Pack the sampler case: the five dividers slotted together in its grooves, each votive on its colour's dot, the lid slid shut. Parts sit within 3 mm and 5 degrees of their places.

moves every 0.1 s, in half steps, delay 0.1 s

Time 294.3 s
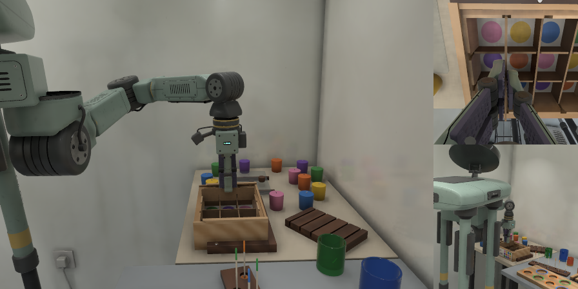C515 R510575429500600499499499400001e437519483

R500526500
R500518500
hold
hold
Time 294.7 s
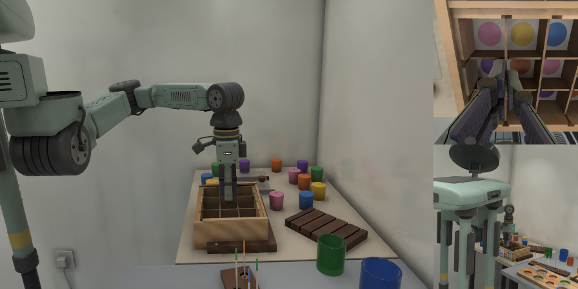C515 R510580429500600499499499400001e437521483

R500500500
hold
R500500500500500500510
R500500500500500500507
hold
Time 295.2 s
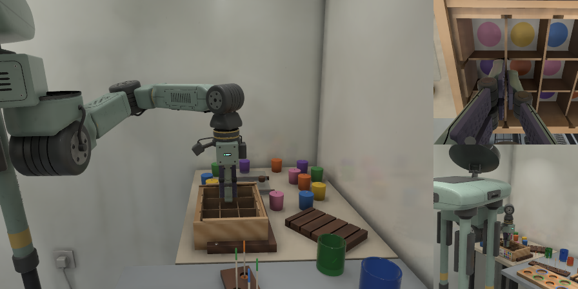C515 R510580429500600499499499400006e437521483

hold
R500498500
R500486502
R499474506
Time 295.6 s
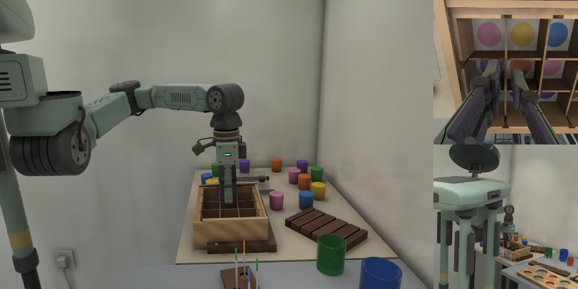C515 R510579429500600499499499400013e437521483

R500482512
R500500518
R500514514
R499518506
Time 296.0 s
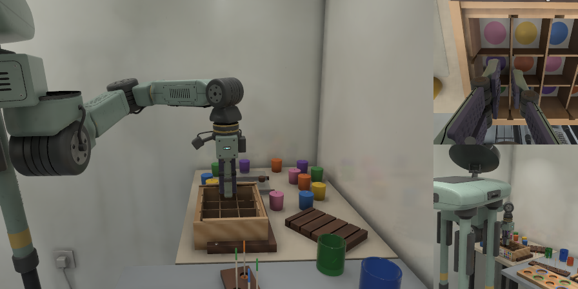C515 R510577432500600499499499400013e435521483

R500518502
R500518500
hold
R500508500
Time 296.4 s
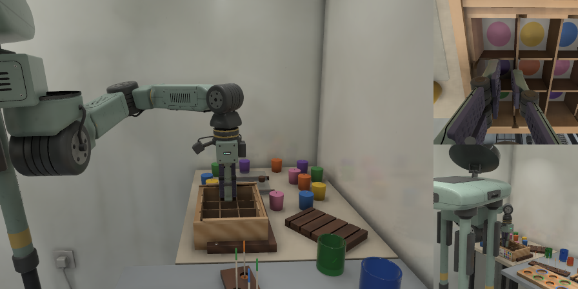C515 R510580432500600499499499400013e435522483

hold
hold
R500482500
R500458500500500500531
R501444508500498500500
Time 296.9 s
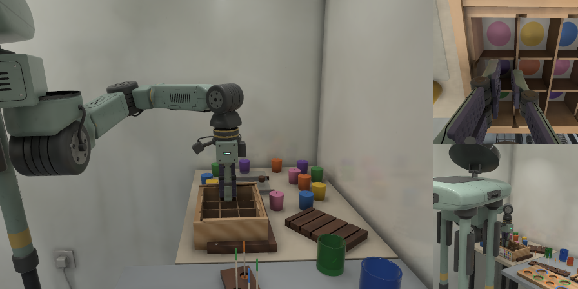C515 R510577432500600499499499400013e435520483

R502452518500494500500
R510472543500484500500
R515488569500472500500
R521498594500462500500
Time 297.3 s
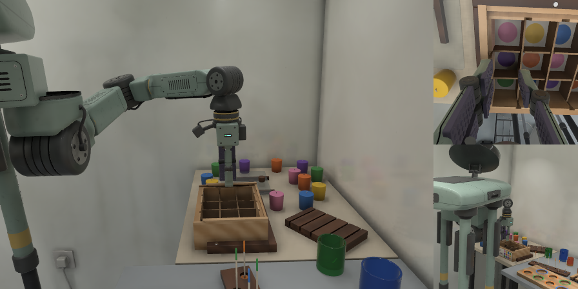C515 R512569440500600500510500401044e432517483

R525502614500454500500
R526504622500452500500
R527504626500452500500
R526504622502452500500
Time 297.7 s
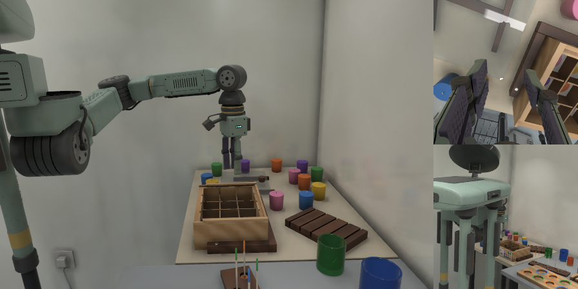C515 R518569465500600499543499410044e429518483

R527504624502452500500
R526504622502452500500
R526504622502452500500
R525502616502456500500
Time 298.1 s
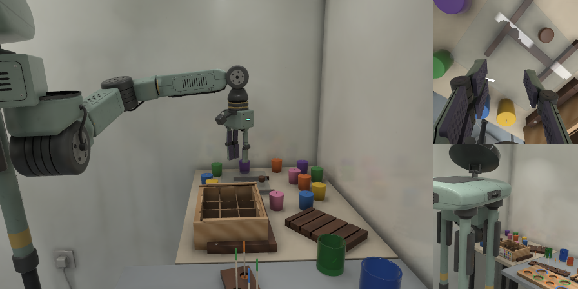C515 R523570488500600499569499427044e434518483

R522502602502460500500
R518502578504470499500
R513502551504480499500
R507500523
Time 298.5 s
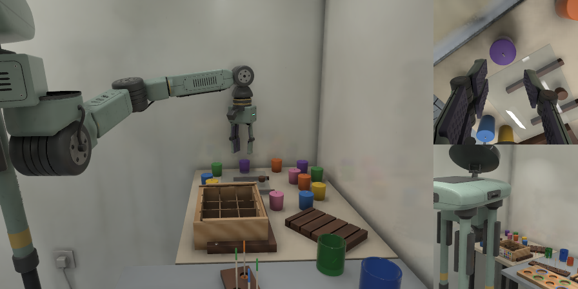C515 R527571507500600499585500447044e441519482

R503500506
R502500500
hold
R500502500
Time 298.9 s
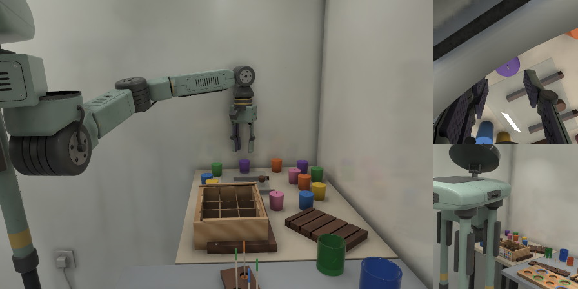C515 R527571509500600500586500449044e442519482

R502516498500498500500
R502532498
R502538498
R502536500
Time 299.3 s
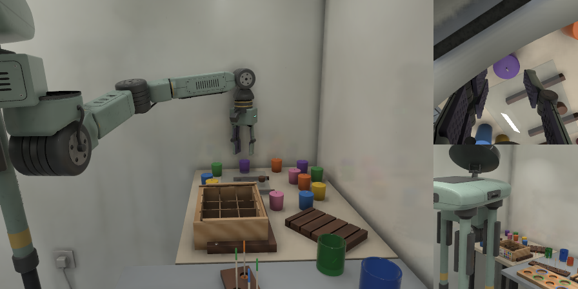C515 R528576509500600500586500450044e442521482

R502530500
R500526500500500500488
R500514500
hold
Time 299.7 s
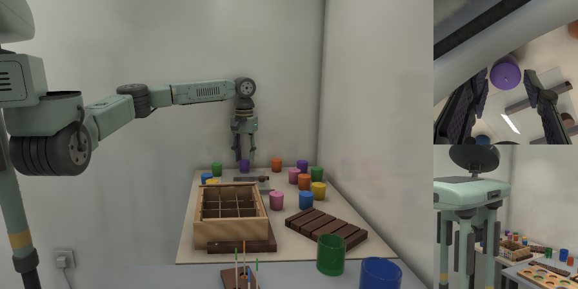C515 R528581508500600500586500450042e441524483

hold
R500500500
hold
R500500500500500500493
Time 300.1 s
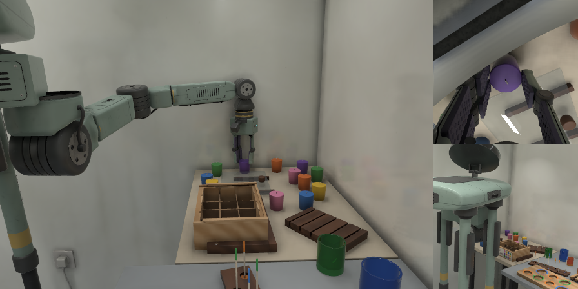C515 R528581508500600500586500450037e441524483

R500500500500500500504
hold
hold
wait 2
R500470500
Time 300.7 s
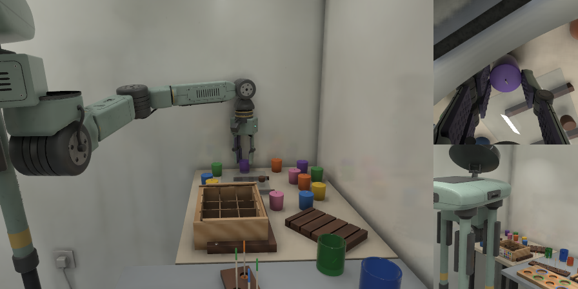C515 R528581508500600500586500450037e441524483

R500438500
R500418498
R497420492
R495440476500494500500
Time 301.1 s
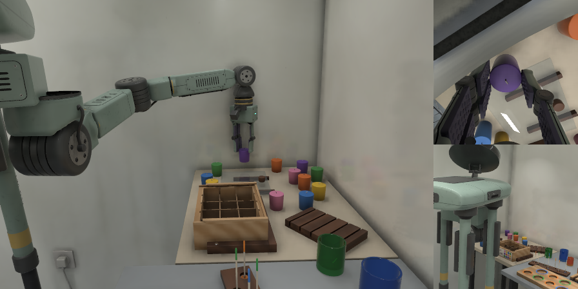C515 R528564507500600500587500450037e442517481

R490464453500486500500
R481484420500476500500
R475492390498468500500
R471496373498464500500
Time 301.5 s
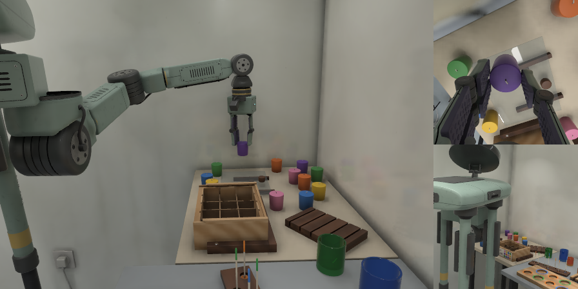C515 R524561492501600501593500464037e435512481

R470498369498462500500
R470500369498462500500e473470494
R470498365496462501500e481466490
R470498367496462501500
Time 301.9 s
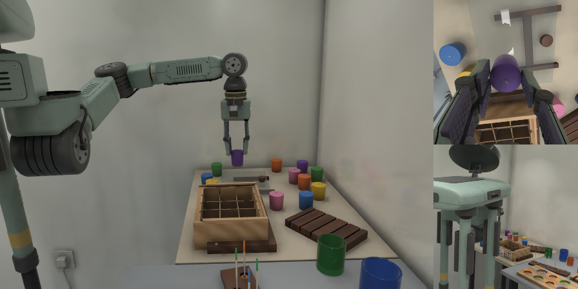C515 R517561465501600501600499491037e428506480

R472498368496462501500e503488496
R474498380498466500500e514504500
R479500400498472500500
R484508427498480500500
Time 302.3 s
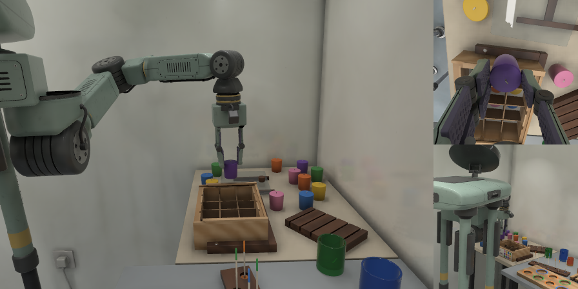C515 R511561440501600501599499515037e430504479

R492512457498488500500
R498510482
R499504494498498500500
hold
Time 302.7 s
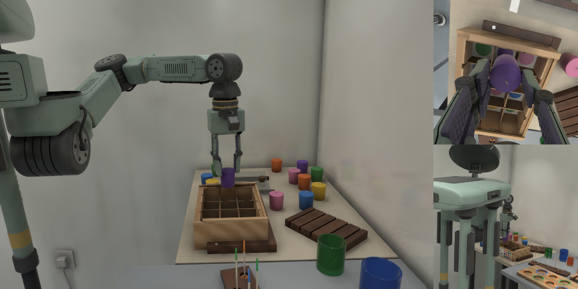C515 R510562434500600500598500521037e431503479

hold
R502520502
R502542502
R500548500
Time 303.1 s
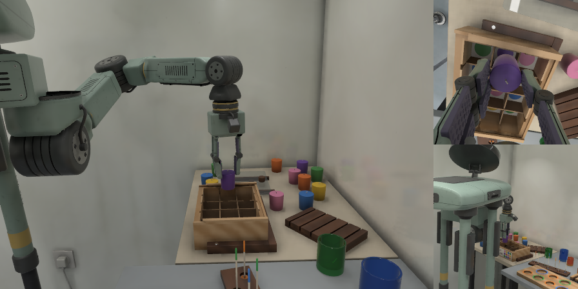C515 R510567435500600499598500521037e432505480

R500544500
R500542500
R500542500
R500534500
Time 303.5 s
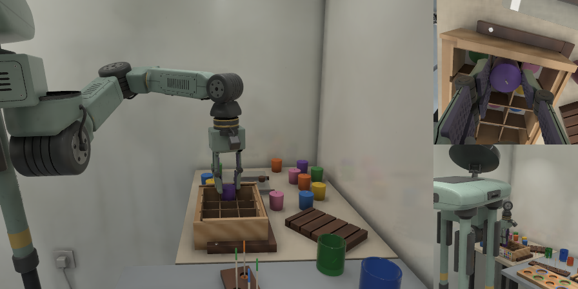C515 R510576435500600500598500521037e432509481

R498526500
R498514500
hold
hold
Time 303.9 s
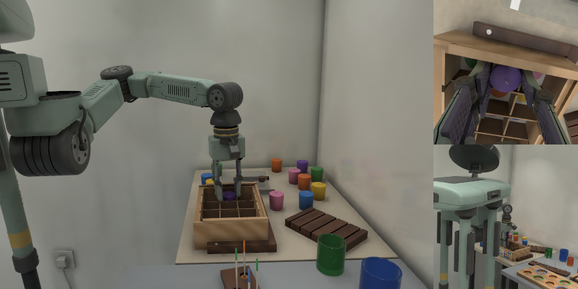C515 R510579435500600500598500521037e433510481

R500500500
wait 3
R500500500500500500510
R500500500500500500507
hold
hold
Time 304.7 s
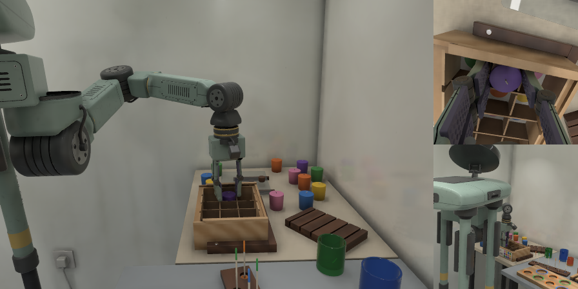C515 R510579435500600500598500521044e433510481

R500492500
R500470500
R502454502500500500507
R511454507
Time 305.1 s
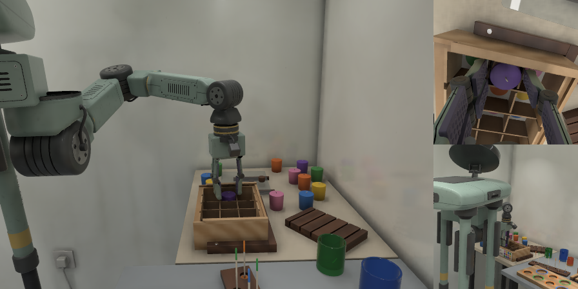C515 R510575435501600500598500521044e432508481

R528464516
R554480529500498500500
R577496544500496500500
R596504554500496500500
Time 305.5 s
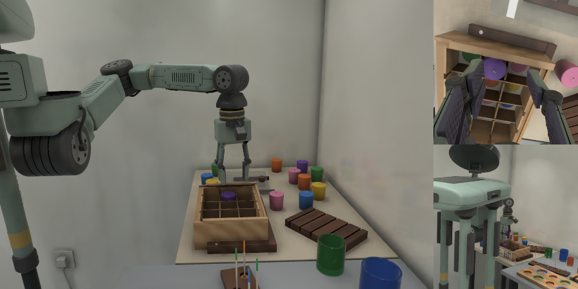C515 R518569439500600500598500522051e439507479

R605504559500496500500
R609504562502496500500
R611504564502496498500
R609504562502494498500
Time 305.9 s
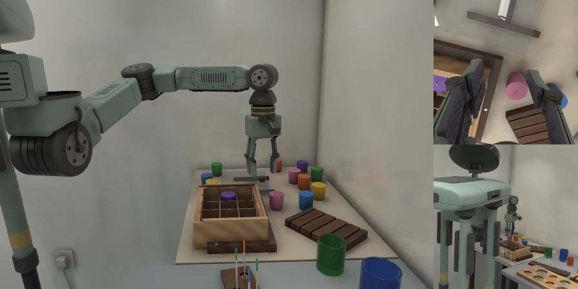C515 R540570451499600499597501525051e456511475

R609504562
R602504557502496498500
R585504547502496498500
R561502536
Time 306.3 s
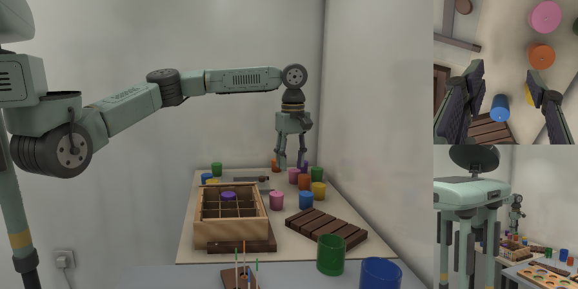C515 R564570464499600498596501529051e474515467

R539502523
R517500510
R504500503
hold
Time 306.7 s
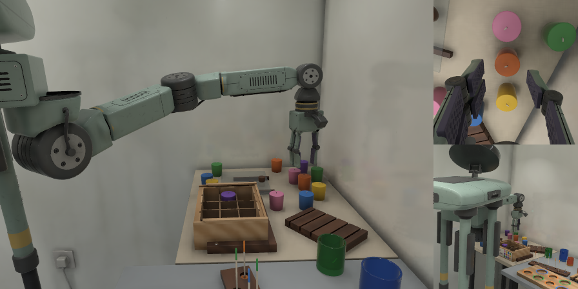C515 R569570467500600499596500529051e479516463

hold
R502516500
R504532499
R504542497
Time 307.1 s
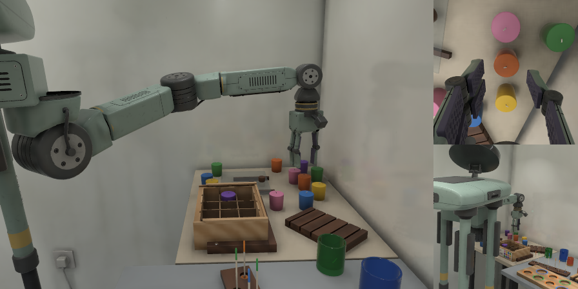C515 R570574467500600499596500529051e479518464

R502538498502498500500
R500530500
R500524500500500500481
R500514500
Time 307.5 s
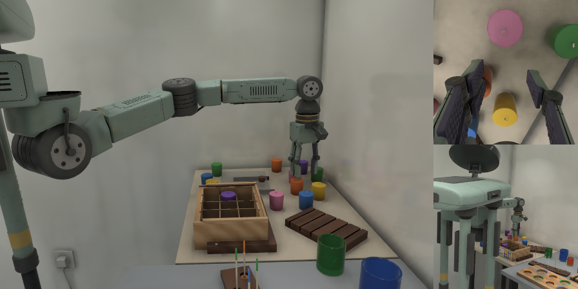C515 R570580467501600500595499530051e479521464

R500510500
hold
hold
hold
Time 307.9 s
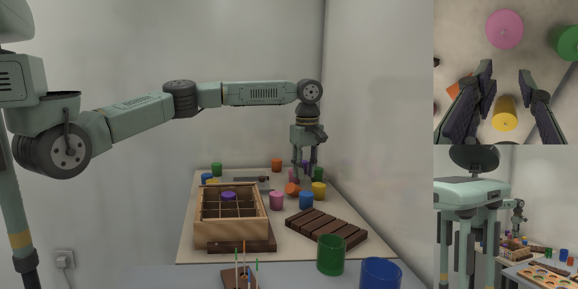C515 R570581467500600500596500529031e479521464

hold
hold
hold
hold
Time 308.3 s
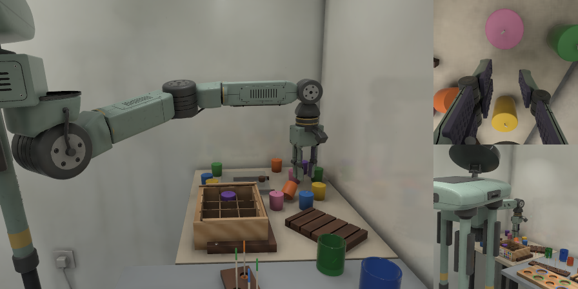C515 R570581467500600500596500529032e479521464

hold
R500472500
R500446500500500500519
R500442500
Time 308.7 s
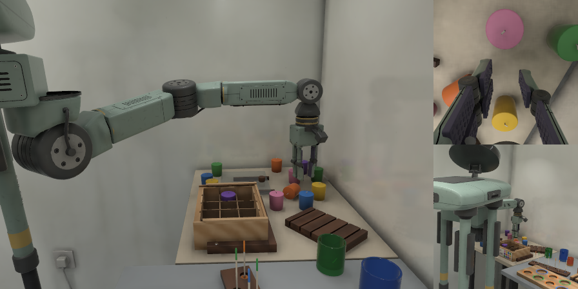C515 R570575467501600500596499529033e479518464

R500464498
R500484500
R500496500
hold
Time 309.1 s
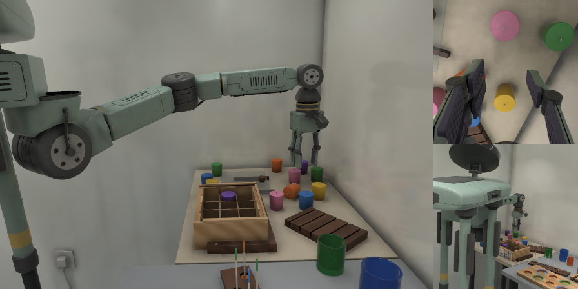C515 R570570467500600500596500529051e480516463

hold
R490500489508520499500
R481500480518540498500
R474498473524552497500
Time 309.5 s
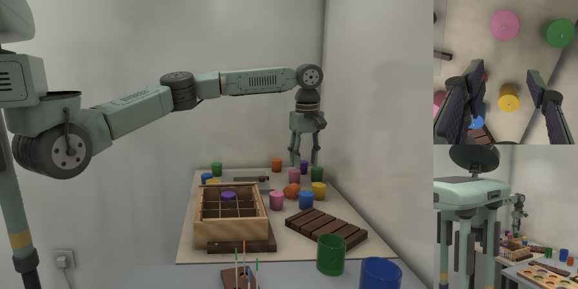C515 R568571465502600506599497516051e477515465

R472500471524558497500
R472502471524560497500
R472500473524558495500
R472498471524556495500
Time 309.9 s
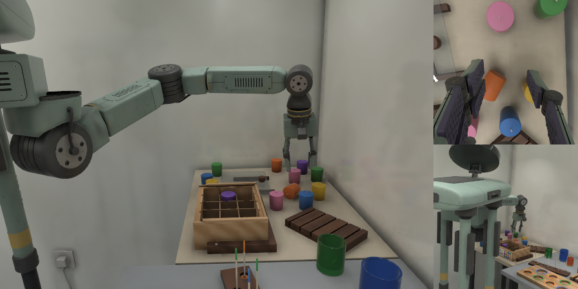C515 R561571458513596523594495467051e468510469

R474498471524556497500
R478500475522550497500
R483500480516540498500
R490500489508522499500
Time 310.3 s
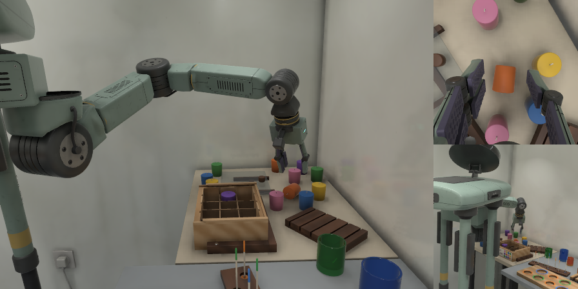C515 R557570454524592530579499439051e460506472

R496500497
hold
hold
R500520500
R500540500
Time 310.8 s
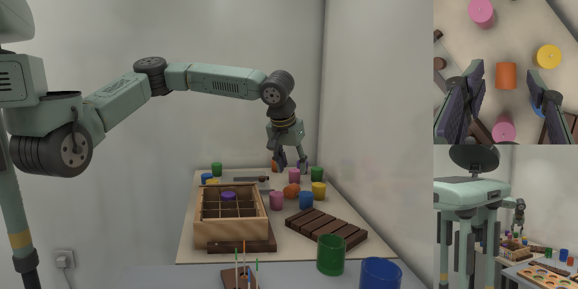C515 R557571453525592530578500437051e460506472

R502552498
R500552498
R500546498
R500538502
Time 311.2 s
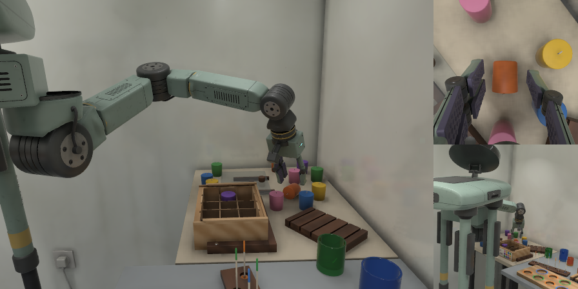C515 R557582453525592530578500437051e461511473

R500532502
R500528500500500500481
R500516498
hold
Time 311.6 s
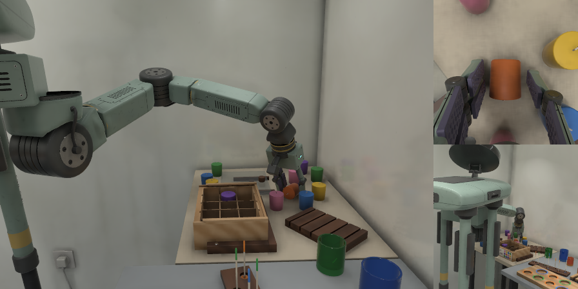C515 R557588453525592530578500437047e462514473

hold
hold
hold
R500496502500500500494
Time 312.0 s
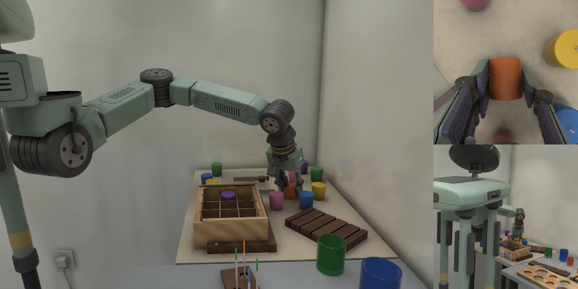C515 R557588453525592530578500437036e462514473

R500474502
R500452502498500500500
R501450504494490501500
R501462506488478502500
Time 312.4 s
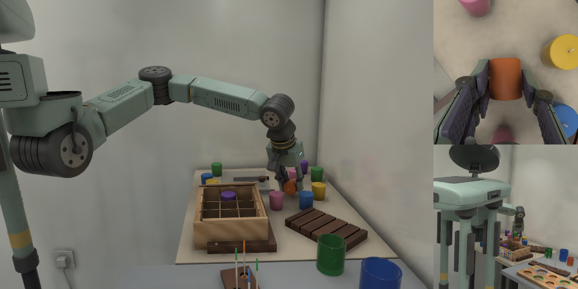C515 R557581453525592529578499437036e461510473

R503478506480464501500
R501488506474452501500
R501492506472444502500
R501494506470444502500
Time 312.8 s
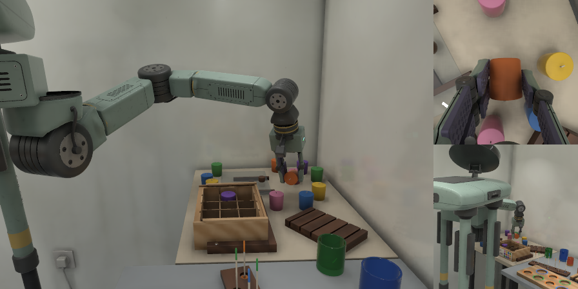C515 R557577455516597520593493464036e463511473

R503494506470444502500
R503494508472444502500
R503494506472446502500
R501496506470446500500
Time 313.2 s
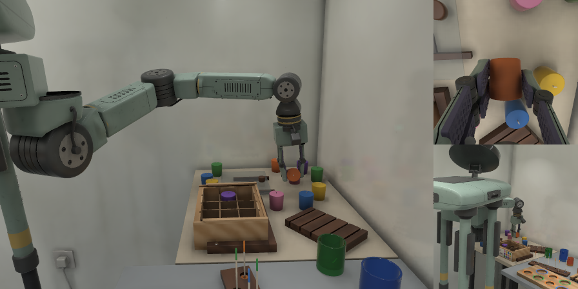C515 R558576456509600504599491506036e464515473

R501498506470444500500
R501500506472444500500
R501502504473448492500
R499502506473450481500
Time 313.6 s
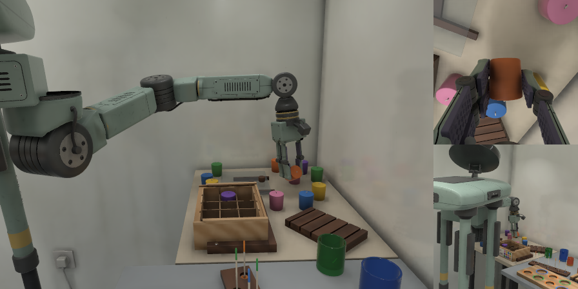C515 R558575457511599487589497546036e460519476

R499504506474452471500
R499506506477454465500
R499510504479454462500
R497510504479454462500
